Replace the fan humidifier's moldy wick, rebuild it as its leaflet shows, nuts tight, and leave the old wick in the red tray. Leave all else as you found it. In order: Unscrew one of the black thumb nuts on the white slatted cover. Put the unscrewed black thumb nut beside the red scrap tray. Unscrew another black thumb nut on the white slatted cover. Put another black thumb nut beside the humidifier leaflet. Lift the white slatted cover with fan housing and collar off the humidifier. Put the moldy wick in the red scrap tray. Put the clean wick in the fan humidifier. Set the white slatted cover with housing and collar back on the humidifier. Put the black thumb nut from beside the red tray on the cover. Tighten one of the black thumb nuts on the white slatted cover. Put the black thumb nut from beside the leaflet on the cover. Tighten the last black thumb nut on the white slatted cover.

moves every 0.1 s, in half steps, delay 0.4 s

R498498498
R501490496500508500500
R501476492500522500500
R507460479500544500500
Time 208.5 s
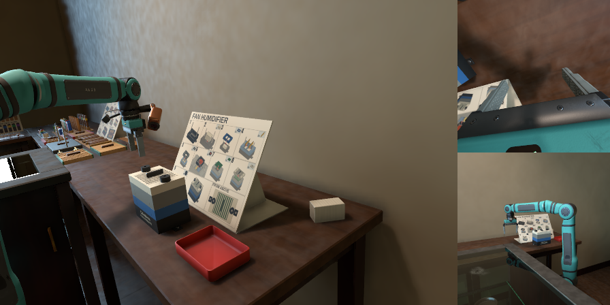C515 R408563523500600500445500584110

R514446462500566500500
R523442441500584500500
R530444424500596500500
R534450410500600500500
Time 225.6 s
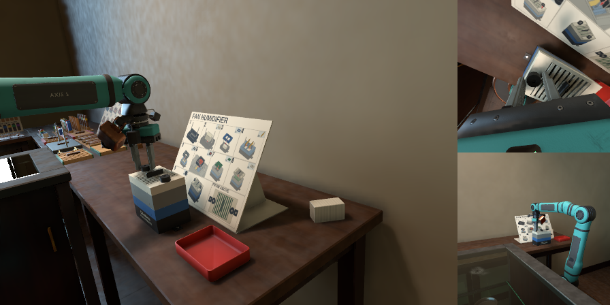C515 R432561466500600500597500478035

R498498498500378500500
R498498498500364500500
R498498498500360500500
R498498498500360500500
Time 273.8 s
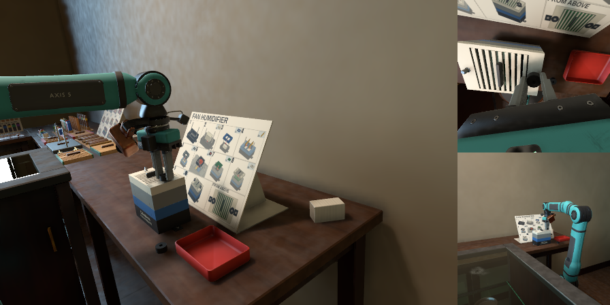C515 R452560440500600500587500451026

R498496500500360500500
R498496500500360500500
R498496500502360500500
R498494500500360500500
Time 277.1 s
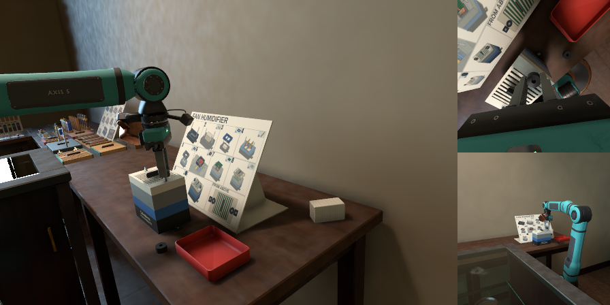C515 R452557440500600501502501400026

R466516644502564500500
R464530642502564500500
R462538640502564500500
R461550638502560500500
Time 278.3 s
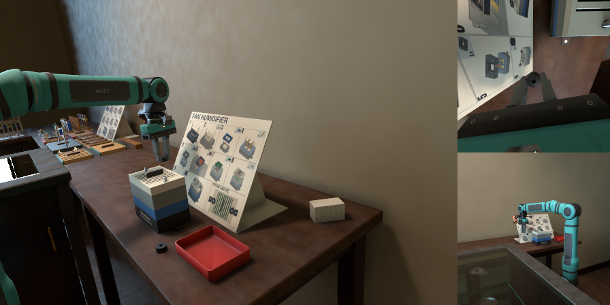C515 R437566501500600499435499424026

R493570507
R498538500
hold
hold
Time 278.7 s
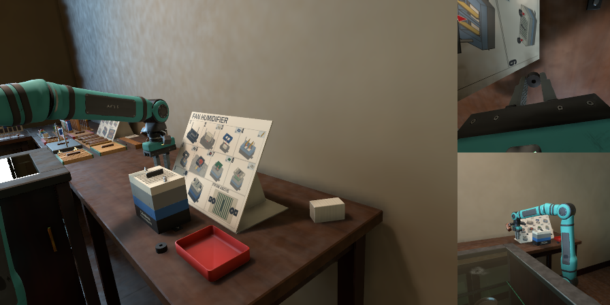C515 R431585514500600499433499426026

hold
hold
hold
hold
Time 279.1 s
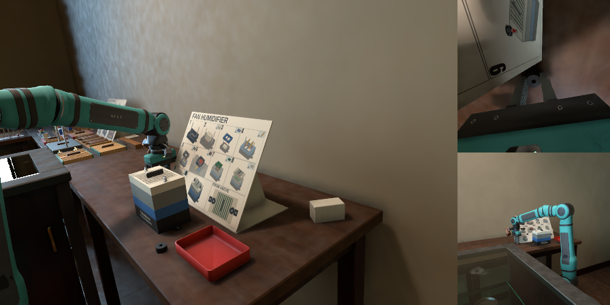C515 R431595515500600500433500426026

hold
R501498496
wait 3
R498498498500502500516
hold
hold
R500498498
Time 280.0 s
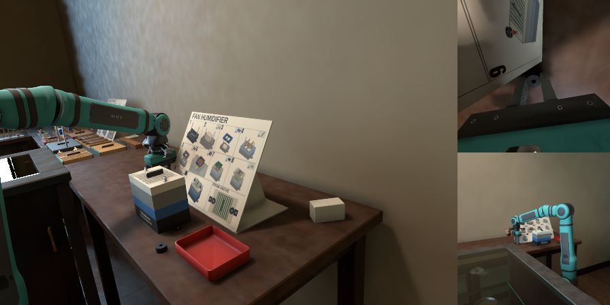C515 R431595515500600500433500426026

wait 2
R500476498
R499452496
R500418490
R501396482502504498500
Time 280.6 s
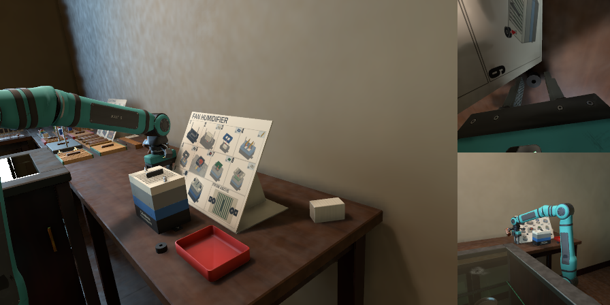C515 R431595515500600500432500426042

R504388462502506500500
R503392444500508500540
R503406430500508500540
R502418421500510500540
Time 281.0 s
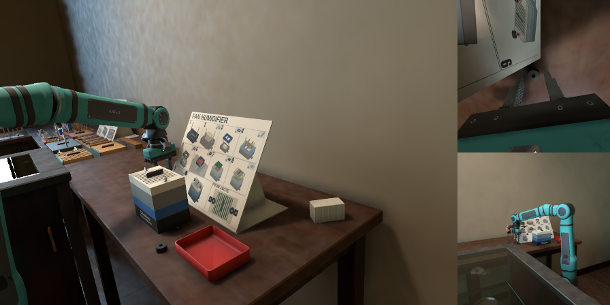C515 R431587515500600500432500426042

R501422411500510500540
R501420401500510500500
R500418393498508500500
R499420387498508500500
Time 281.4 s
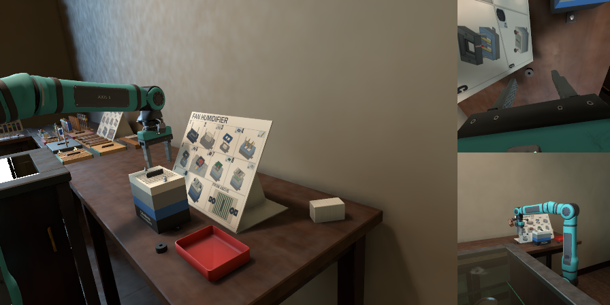C515 R432570506500600500429500429080

R500424383498508500500
R502430381500510500500
R506440380500508500500
R512456384498506500500
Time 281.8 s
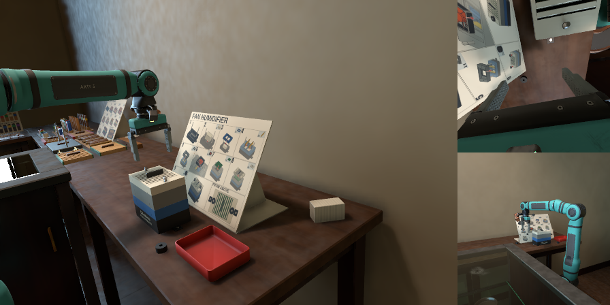C515 R432557490500600501425500433110

R517486403498504500500
R521520428
R520564461
R517598482
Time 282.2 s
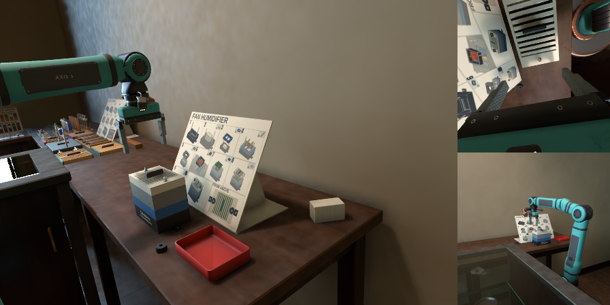C515 R433546472500600501422501437110

R511614496
R504614499
R500608498
R498602498
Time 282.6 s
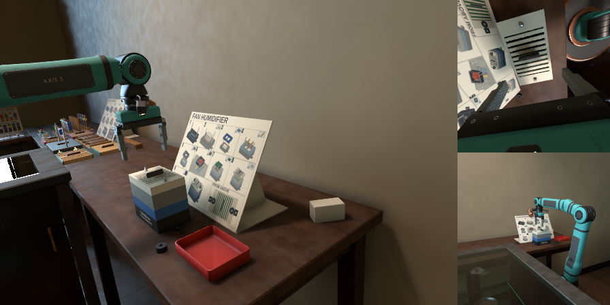C515 R436548459500600501421500438110

R498586500
R498566500
R498538500
hold
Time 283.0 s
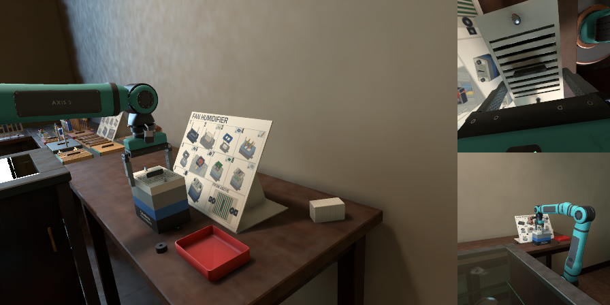C515 R438567459500600500421500438110

hold
R498498498
R498498498500500500460
R498498498500500500460
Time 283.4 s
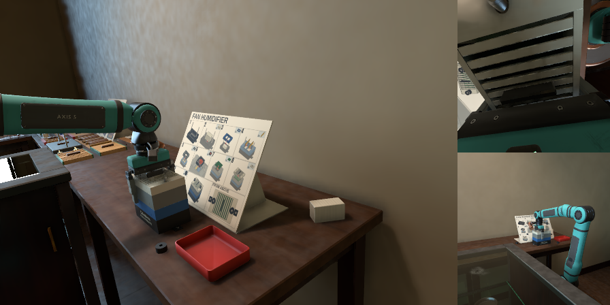C515 R438580459500600500421500438110

R498498500500500500460
R498498500500500500490
R498498500500500500490
R498498500500500500490
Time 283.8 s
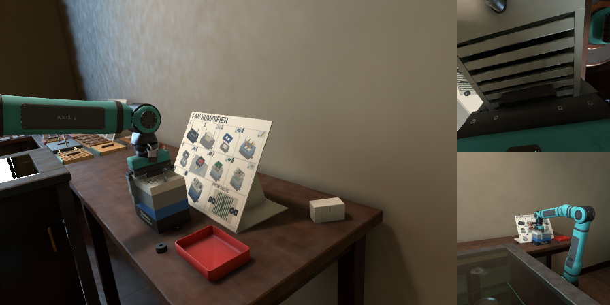C515 R437581458500600500421500438108

hold
hold
hold
hold
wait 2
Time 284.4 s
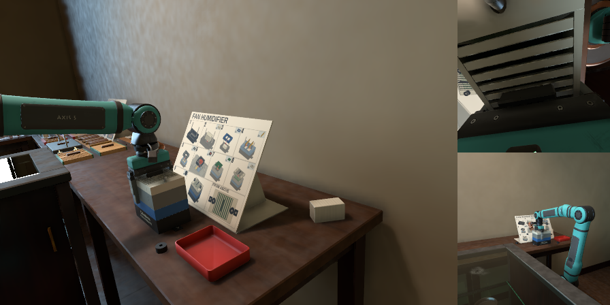C515 R437581459500600500421500438100

hold
R498498500
hold
hold
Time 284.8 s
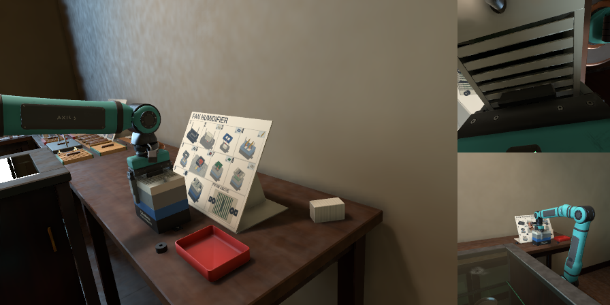C515 R437581459500600500421500438100

R498476500
R498450500
R498406500
R498374500
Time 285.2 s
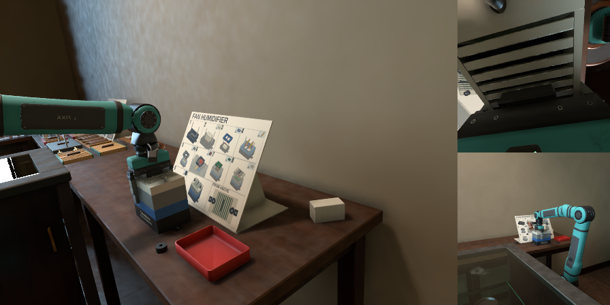C515 R437581459500600500421500438100

R498346500
R498336502
R493332509
R483338522
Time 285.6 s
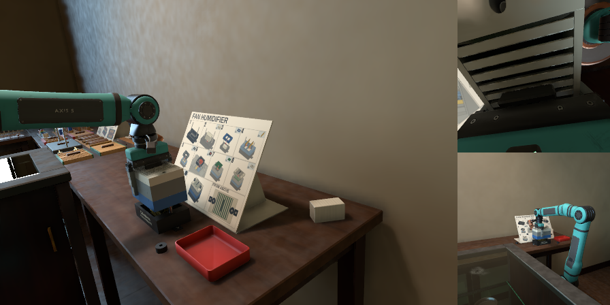C515 R437574459500600500421500438100

R464352547
R446372573
R428402598
R416430615
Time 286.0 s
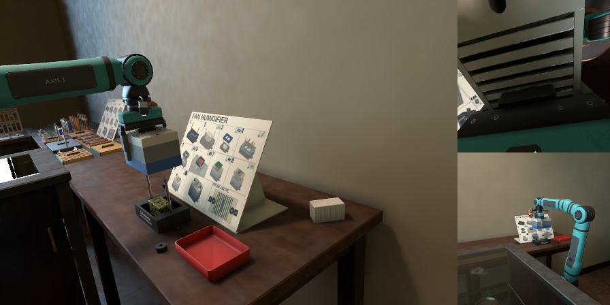C515 R437549459500600500421500438100

R408468624
R404500625
R409544616
R418578601
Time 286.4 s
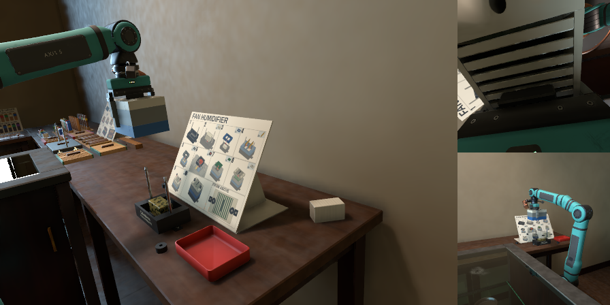C515 R428525472500600500421500438100

R434612577
R449636555
R465650533
R477658517
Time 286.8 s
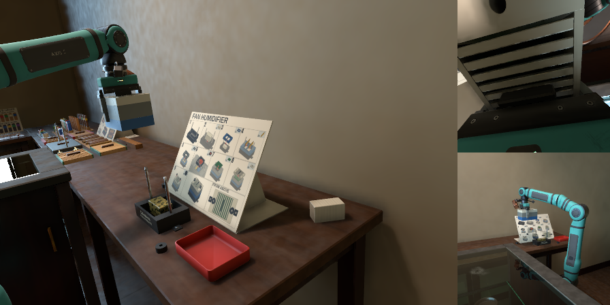C515 R413527492500600500421500438100

R487660504
R494660497
R497656495
R499644494
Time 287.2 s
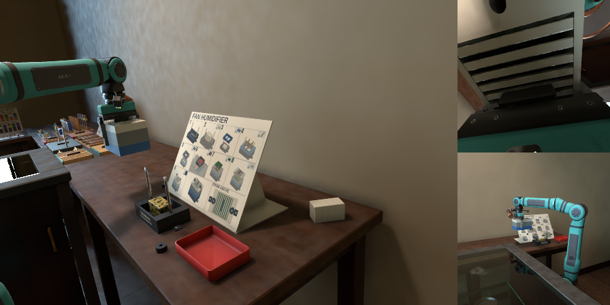C515 R405549502500600500421500438100

R499614494
R501580494
R501542496500500498500
hold
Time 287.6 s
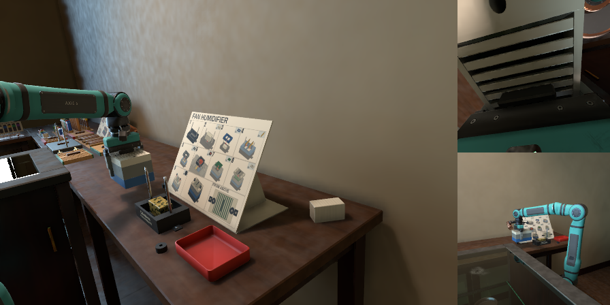C515 R403576502499600500421500438100

R498502498
hold
hold
R500500498500500500510
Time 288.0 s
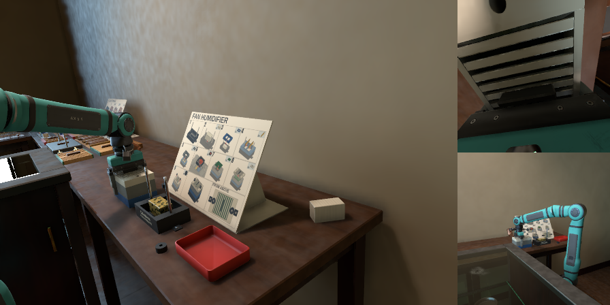C515 R404590502500600500421500438100

hold
hold
hold
hold
hold
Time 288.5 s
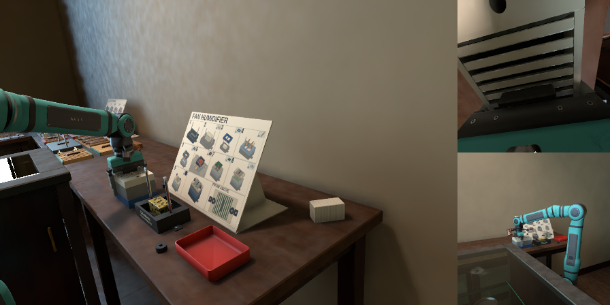C515 R403591502500600500421500438110

R498476498
R498450498
R498412498
R498382498
R498358498
R501350496500502500500
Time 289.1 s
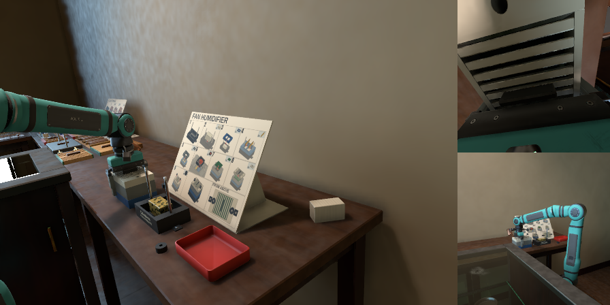C515 R404589502500600500421500438110

R508358487500514500500
R520372475498530500500
R540390448498548500500
R562402423500562500500
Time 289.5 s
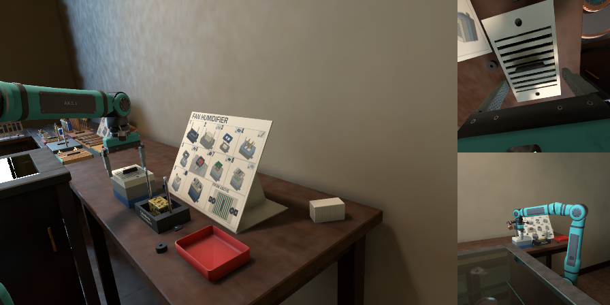C515 R403570502500600500421500438110

R578414401500570500500
R586422390500574498500
R591436384498576498500
R593444381498580498478
